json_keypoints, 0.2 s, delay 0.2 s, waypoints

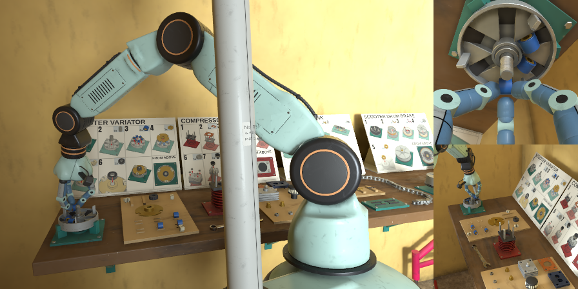R 453 435 77, 23 8 -97, 15 98 11, 9, tips 0 -15 146, 13 7 146, -7 4 143. Base. Camera -444 421 411, 88 -42 -20, -43 -90 1
{"arm": {"points": [425.6, 425.2, 193.8, 450.9, 420.3, 75.7, 455.3, 448.8, 79.0], "thumb": [0.0, -14.9, 146.3], "index": [13.0, 7.1, 146.4], "middle": [-6.6, 3.9, 143.4]}, "base": [0.0, 0.0, 0.000]}

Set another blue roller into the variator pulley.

{"arm": {"points": [424.8, 427.1, 183.6, 451.3, 427.2, 66.2, 454.4, 446.8, 68.6], "thumb": [0.0, -11.2, 144.0], "index": [8.9, 0.4, 143.4], "middle": [-6.6, 3.8, 143.4]}, "base": [-0.6, 0.1, 0.000]}
